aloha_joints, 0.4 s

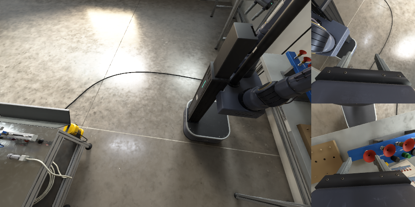R joints -46 18 -40 100 0 71 17, 403 -153 152, -8 14 -99, 17 98 13, 72. L joints 98 -23 20 105 -22 95 -53, 33 437 236, -48 -20 -85, -40 92 0, 72. Torso joints 484. Base. Camera -504 -668 735, -7 49 -87, 99 14 0
[1.705, -0.403, 0.343, 1.840, -0.378, 1.662, -0.928, 0.65, -0.799, 0.321, -0.692, 1.751, 0.008, 1.242, 0.295, 0.65, 0.484, 0.000, 0.000, 0.000]

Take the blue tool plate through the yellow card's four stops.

[1.719, -0.197, 0.686, 1.763, -0.234, 1.816, -0.389, 0.65, -0.634, 0.335, -0.744, 1.694, 0.180, 1.365, 0.294, 0.65, 0.483, 0.000, 0.000, 0.000]
